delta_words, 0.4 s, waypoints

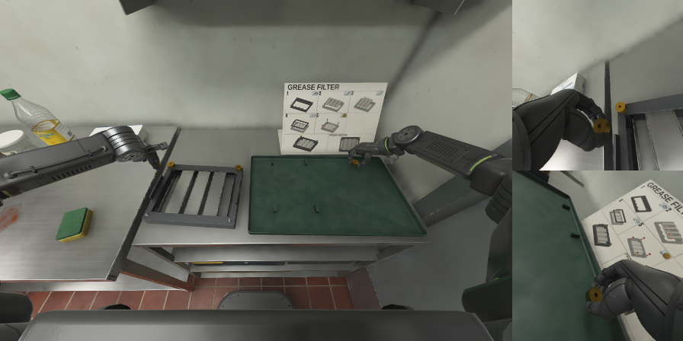R 407 520 470, 0 100 0, -64 0 77, 19, tips 12 23 104, 20 55 105, 5 55 105, -8 34 49, -18 34 44. L -359 459 407, 0 100 0, 48 0 -88, 19, tips 12 -21 104, 20 -52 105, 6 -54 105, -9 -36 47, -18 -35 43. Base. Head 0 50. Camera 576, 0 77 63, 100 0 0

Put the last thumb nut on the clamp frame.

R up 57 near 53 tipaway 0 close 15t502518494i499491498m500492497r500501498l500501498 L right 0 close 15t501482495i499508497m499508497r500500500l500500500 B500500500
